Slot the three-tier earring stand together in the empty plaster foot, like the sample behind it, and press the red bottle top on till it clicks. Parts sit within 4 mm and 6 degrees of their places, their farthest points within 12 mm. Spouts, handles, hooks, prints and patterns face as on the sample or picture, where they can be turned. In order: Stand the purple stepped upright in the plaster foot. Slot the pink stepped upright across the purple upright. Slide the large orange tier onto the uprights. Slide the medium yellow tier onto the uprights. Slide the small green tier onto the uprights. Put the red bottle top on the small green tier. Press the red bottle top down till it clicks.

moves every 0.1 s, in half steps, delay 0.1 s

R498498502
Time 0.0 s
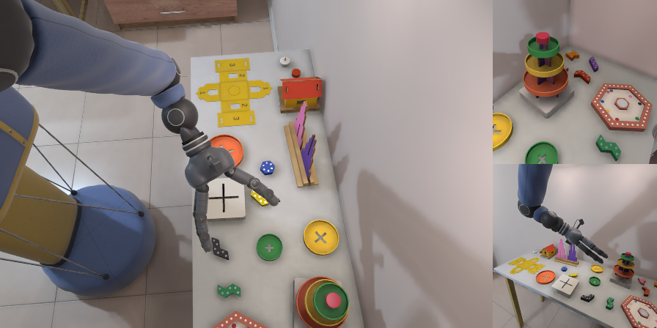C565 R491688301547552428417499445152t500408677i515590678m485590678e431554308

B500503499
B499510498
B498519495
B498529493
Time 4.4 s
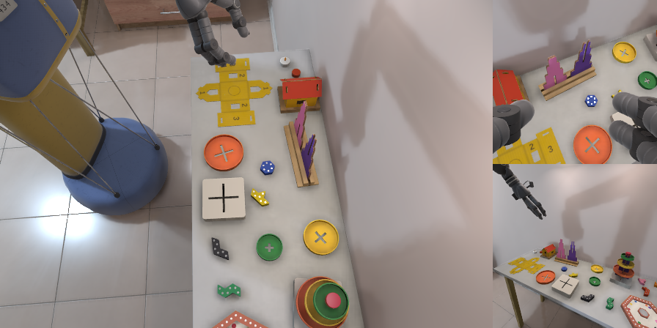C565 R489650397553581476462498408073t500450677i515545678m485545678e391525343

R580502505502482502500t500501500i500499500m500499500e528532482
R580538477498482500500t500506500i500497500m500497500
R568556457496480498500t500503500i500502500m500502500
R554568446496476496500e539588410
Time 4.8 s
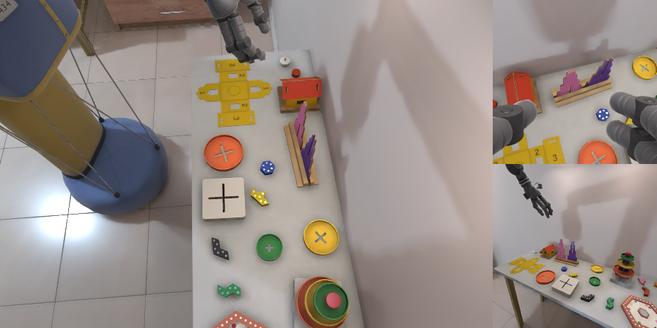C565 R504653396553583484476497403067t500453677i515543678m485543678e395530338

R543574442496472496500e535602396
R539578440496472498500i500501500m500501500e529614390
R538578444494470496500e519604404
R536580444494470496500
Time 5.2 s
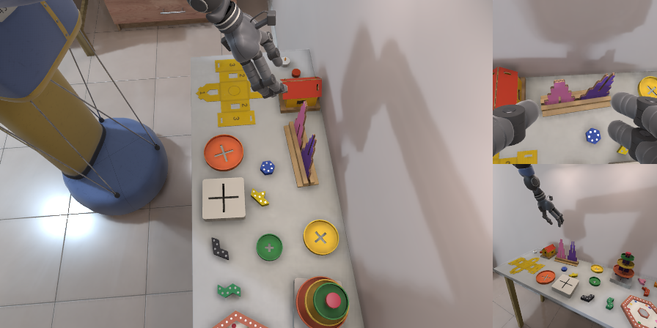C565 R515668384556582493496494400068t500454677i515545678m485545678e401549319

R534580446494470496500
R534582448494472498500
R534582448496474498500e503600430
R534582450496476498500e503602434
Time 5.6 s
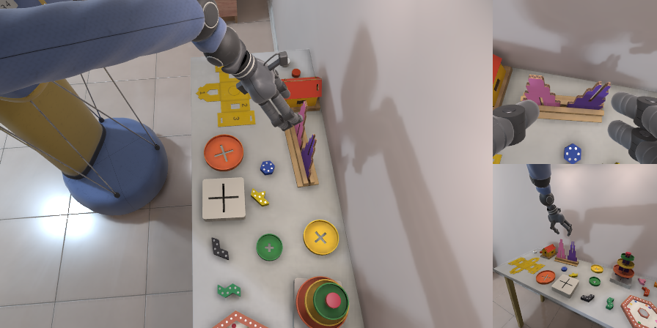C565 R523686373558581501517489402068t500454677i515545678m485545678e403565305

R534582452496478498500
R532570464496484498500
R528558478498490498500
R520540490500494498500
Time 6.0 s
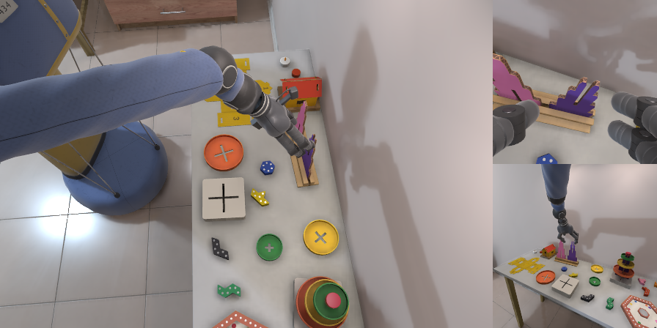C565 R530702363558581507531487406068t500454677i515545678m485545678e404582296

R514526496
hold
R500500502
R498496502
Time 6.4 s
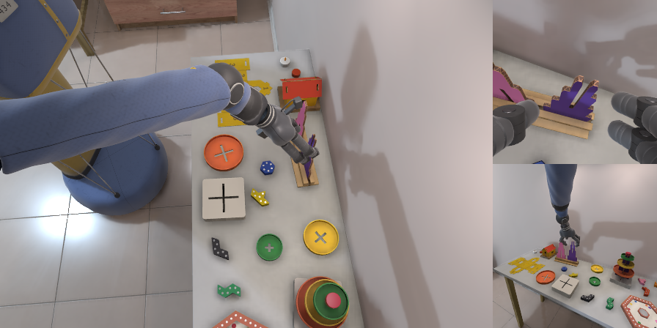C565 R533707362558581509532487406068t500454677i515545678m485545678e406587296

hold
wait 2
R498496504
R498494506
hold
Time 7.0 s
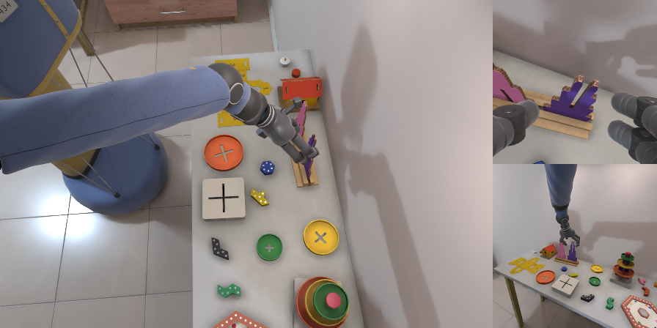C565 R533707362558581509532487406068t500454677i515545678m485545678e406587295

hold
hold
R504504502t500501500
R508512504t500504500i500497500m500497500
R516524506t500503500
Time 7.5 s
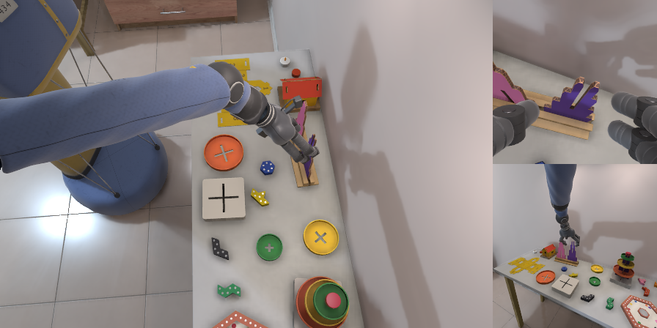C565 R533707362558581509532487406068t500454677i515545678m485545678e407587296

R522532506t500503500
R526536506t500508498i500494499m500494499
R524534506t500502500i500499500m500499500e526526518
R518526508t500506499i500495499m500495499e522522516
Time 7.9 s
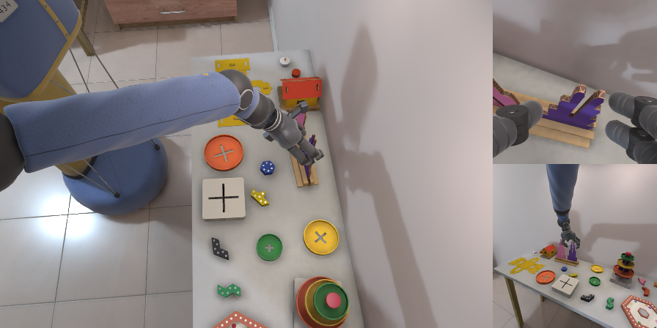C565 R538714363558581509532487406060t500459676i515541678m485541678e411592298

R512514506t500498501i500500501m500500501
R504506502
hold
R498498502
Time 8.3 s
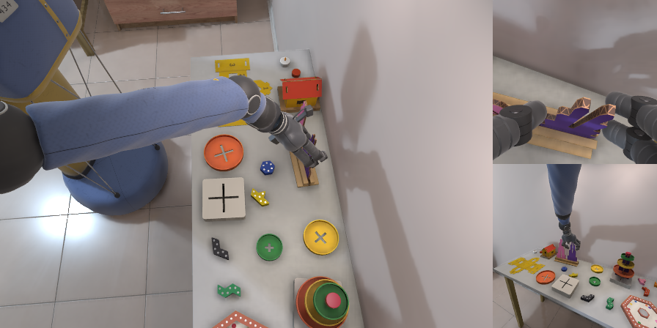C565 R541719364558581509532487406056t500460677i515539678m485539678e414594301

hold
Rt500505500i500495500m500495500
Rt500512500i500487500m500487500
Rt500501499i500498499m500498499
Rt500505499i500495499m500495499
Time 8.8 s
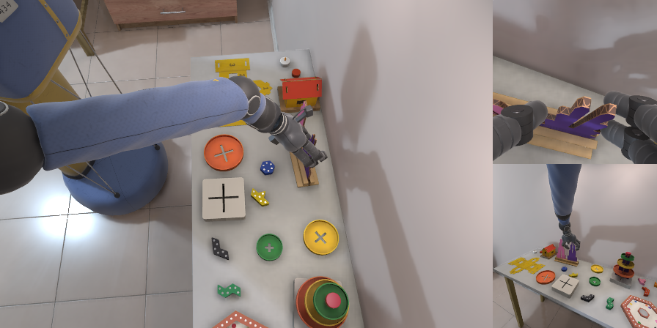C565 R541719364558581509532487406048t500464677i515535679m485535679e414594301

Rt500504500i500496500m500496500
Rt500504500i500495500m500495500
Rt500504500i500495500m500495500
Ri500499499m500498499
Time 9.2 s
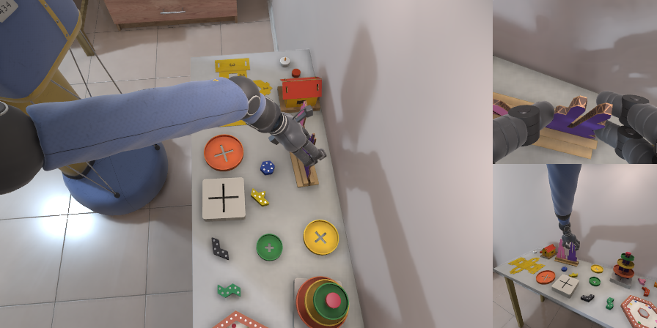C565 R541719364558581509532487406039t500469676i515530678m485530678e414594301

Rt500507498i500496498m500495498
Rt500511497i500494498m500492498
Rt500510497m500491498
Rt500510497i500495499m500488497
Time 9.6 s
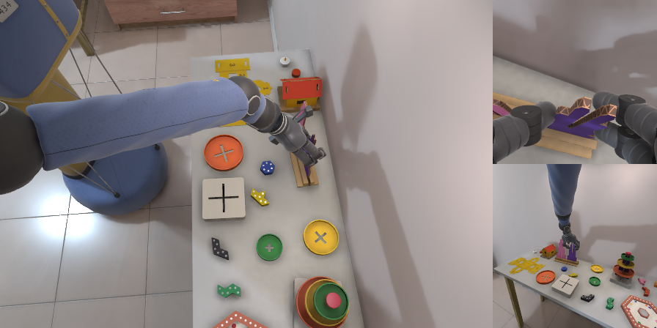C565 R541719364558581509532487406033t500472676i515525676m485530678e414594301

Ri500496500m500486497
Rt500508498
Ri500499500m500487497
R498496502t500506498i500501500m500489497
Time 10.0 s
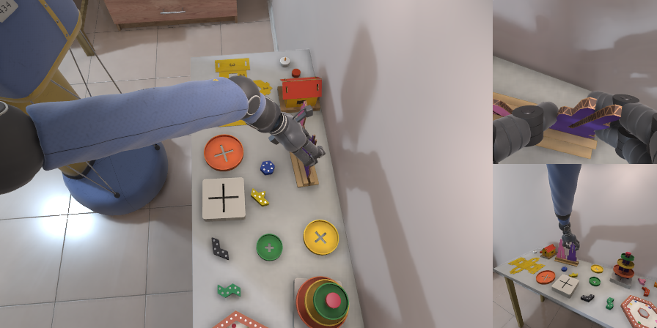C565 R541719364558581509532487406030t500473676i515519676m485531679e414594301

R498488502t500505499i500502501m500491498
R500478502t500504499i500503501
R500464502t500503500m500492498
R494454502i500502500
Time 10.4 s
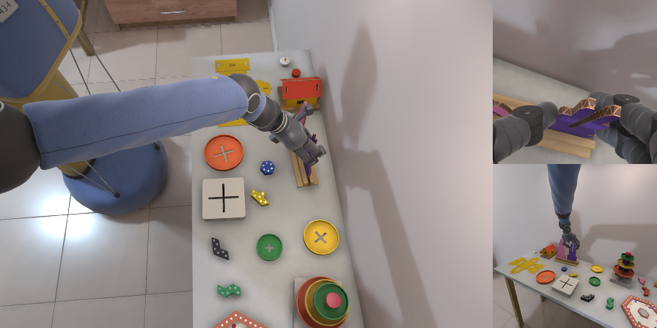C565 R541716364558581509532487406031t500472676i515521677m485531679e414593301

R480444496498500500500t500503499i500502500
R462442486t500503499m500493498
R440448479500502500500
R422462471500504500500t500504499m500492498e442496445
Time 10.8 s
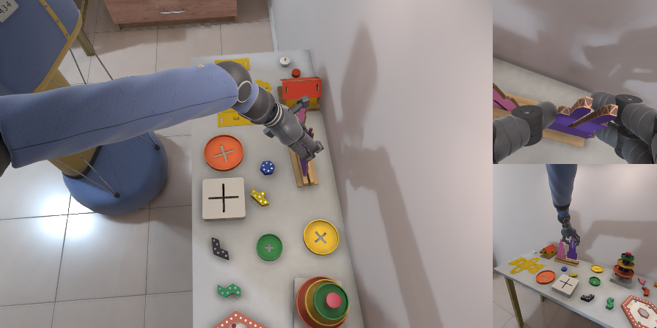C565 R536705361559581508532486406033t500471676i515523677m485530678e408587298

R412474467498504500500t500506498i500499500m500491498e433514433
R408484465498504500500
R408490465498506502500i500498500
R408494467498506502500m500490498
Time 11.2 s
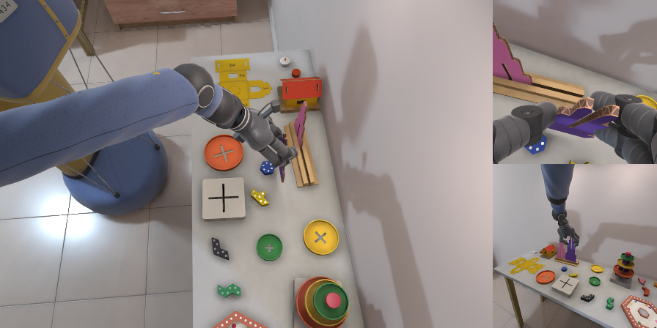C565 R517701354559580506529485405032t500472676i515523677m485530678e394586285

R408500467498506502500e430524443
R408506465e425544437
R410512463500504500500t500505499i500501500m500492498
R412516465498506500500t500504499
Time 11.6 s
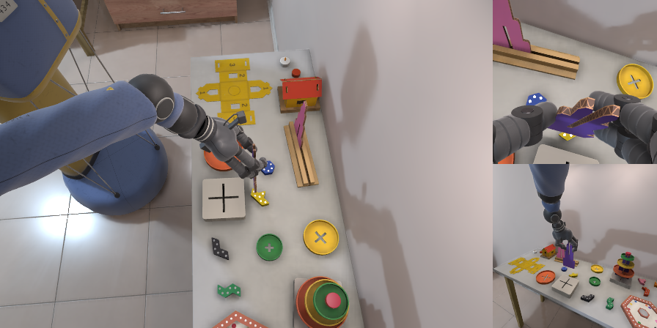C565 R498701346559580503525484405031t500472676i515522677m485530679e378590273

R420520471m500493498
R432524479498502502500t500504499i500501500e444542462
R446528482500502502500m500492498e450554464
R460528486e464548474
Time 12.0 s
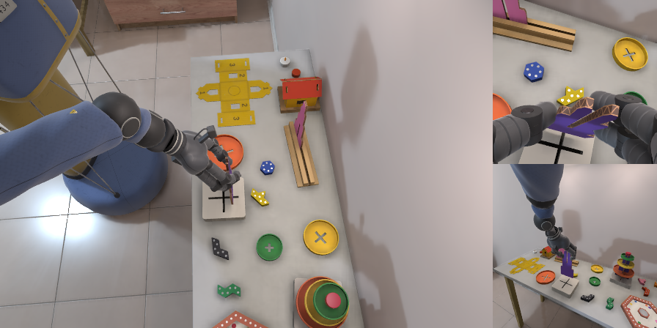C565 R482706339559580500523484404032t500472676i515523677m485530679e365596264

R474522492
R486514496m500491498
R494506500t500505499
hold
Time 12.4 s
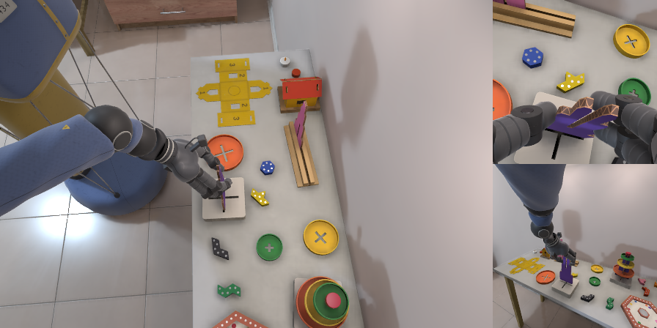C565 R477711337559581500522484404032t500472676i515523677m485530679e359603260

R498498504
hold
R498498502t500504499m500493498
R498502500
R496506500
R496506500m500492498
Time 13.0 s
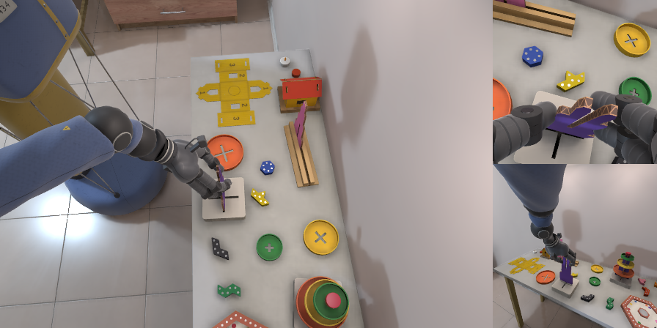C565 R477712337559581500522484404033t500471676i515523677m485530679e359604260

R498504502
R498504504
R498506504
R498506502
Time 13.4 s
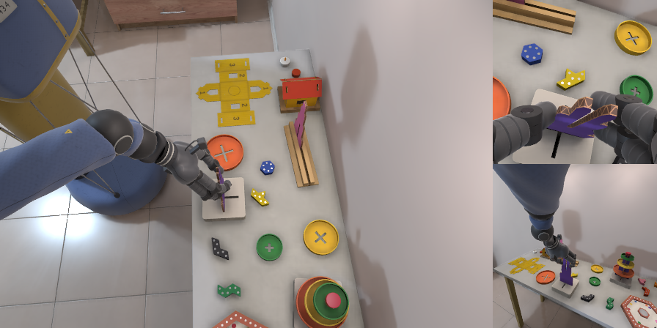C565 R477714337559581500522484404033t500471676i515523677m485530679e359605260

R498506502
R498508502
R500508502
R500508502
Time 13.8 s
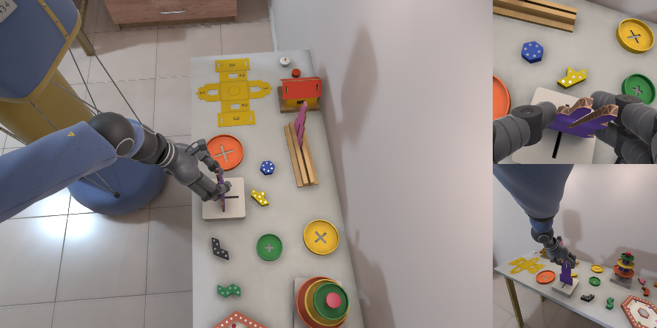C565 R476716337559581500522484404033t500471676i515523677m485530679e360606260

R498508502
R498508502
R498508502
R498508504
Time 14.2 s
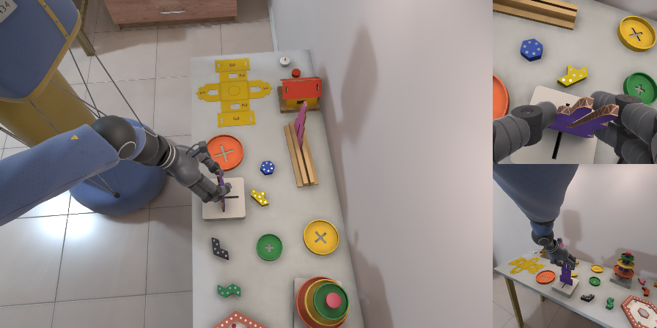C565 R477718337559581500522484404032t500471676i515523677m485530679e360607260

R498508504
hold
Rt500504499
Ri500499500m500490498
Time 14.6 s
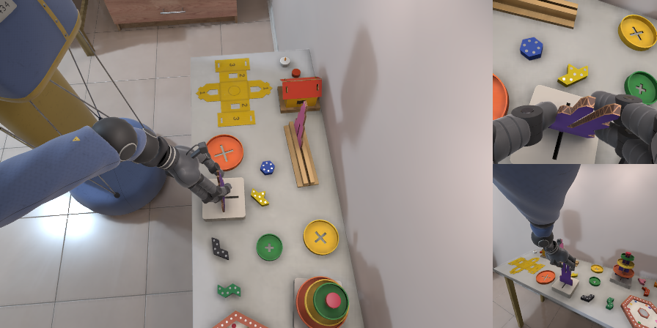C565 R477719337559581500522484404032t500472676i515523677m485531679e360608260

Rt500505499
hold
Rt500503500m500493499
R498500502t500501500m500498500
R498498502t500499500i500502500m500501500
Rt500497500i500503500m500502500
Rt500496500i500505500m500503500
Rt500495500i500506500m500504500
Rt500485500i500516501m500514499
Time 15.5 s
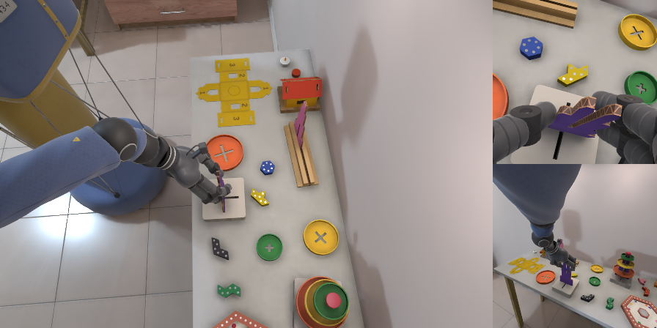C565 R477719337559581500522484404036t500470676i515525677m485533679e360608260

Rt500480500i500517501m500515499
Rt500487500m500508499
Rt500496500i500507500
R498494504
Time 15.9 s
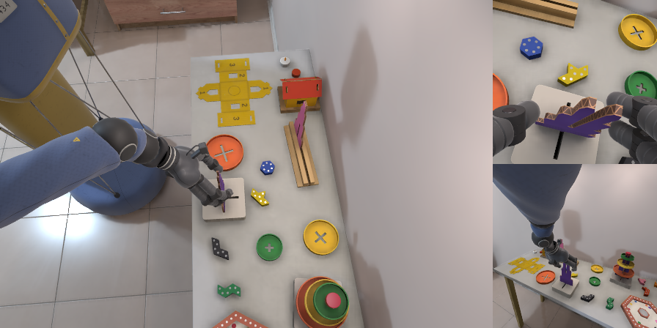C565 R476719337559581500522484404068t500453676i515541678m485546678e360608260

R494486502m500499500
R492472502
R496452504500498500500e484480498
R508438510e494468504
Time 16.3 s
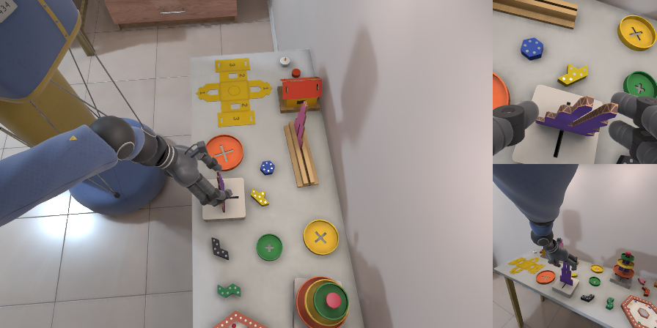C565 R476717337559581500522484404068t500453676i515544678m485545678e359607259

R528424520500498500500e510460512
R546420530500498500500e530458522
R556422542500498500500e546458530
R558430552500496500500e552454536
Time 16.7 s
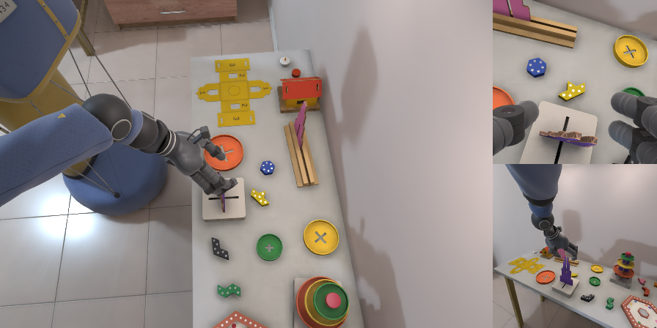C565 R481702340559580502524485404068t500454676i515544678m485545678e362598262

R559440566500496500500e562458541
R557452574500496500500e570466547
R557466584500496500500e576474551
R555480588e578482553
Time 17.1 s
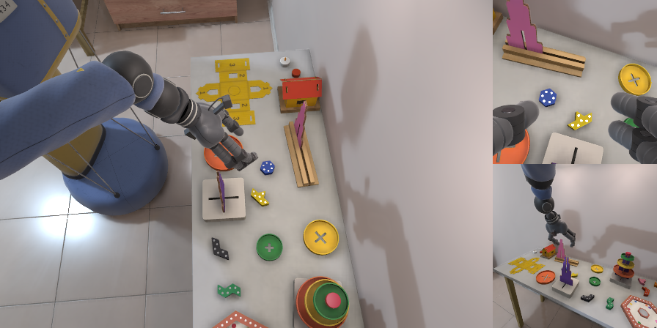C565 R494690353559581504527485405068t500454676i515544678m485545678e376588272

R555498588502496500500e580494557
R557512588502496498500e578504555
R557530582500496498500
R559540573500496498500
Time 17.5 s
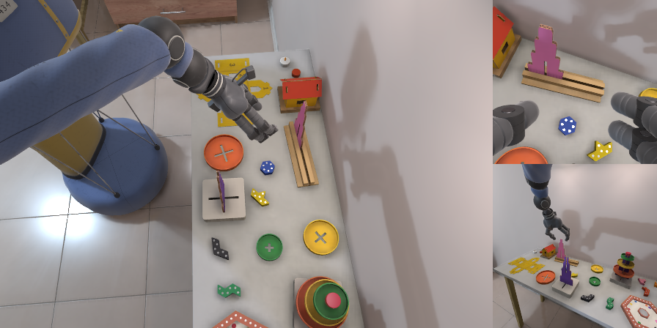C565 R506689371558581506529486405068t500454676i515544678m485545678e393585285

R563548563
R562550553502496498500
R556546542
R544538528
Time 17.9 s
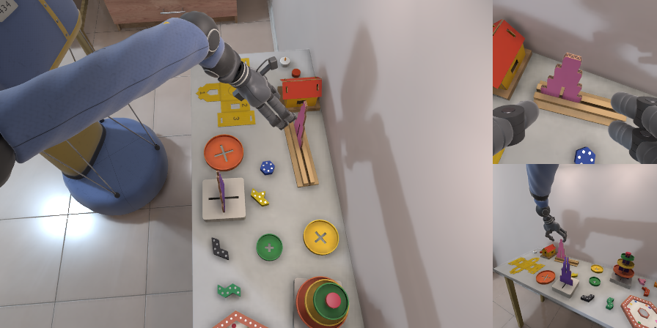C565 R520699385558581508532486406068t500454676i515544678m485545678e409591297

R532526518e528520524
R520516512e516512514
R508504508e508512504
hold
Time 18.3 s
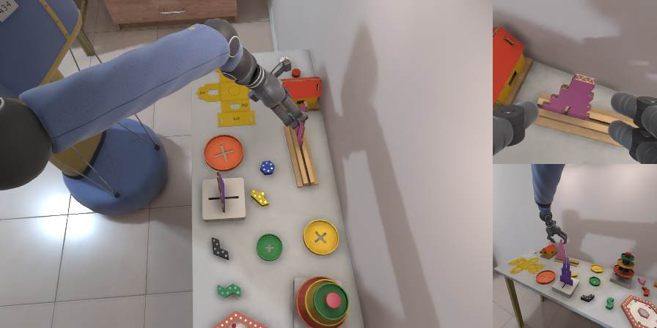C565 R528706389559581508532486406068t500454676i515544678m485545678e416595303

R498498500
hold
hold
Ri500499500
